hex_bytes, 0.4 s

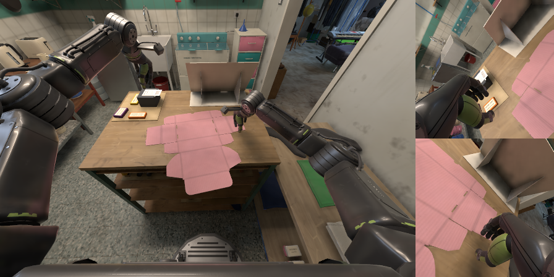R 157 492 516, 11 99 -9, -12 10 99, 31, tips 15 23 124, 21 70 125, 4 70 125, -12 71 122, -27 73 109. L -271 295 588, -22 97 -8, -6 -10 -99, 32, tips 15 -23 124, 21 -70 125, 4 -71 125, -12 -71 122, -28 -74 109. Base. Head 0 48. Camera 564, 0 75 67, 100 0 0

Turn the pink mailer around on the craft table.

80C80E843800800800AE48017C780D80083480D80081880D8008008008008008008AF709C317E37D881EAF980080280B8007E880E80080A800800800800800800800800800800800800
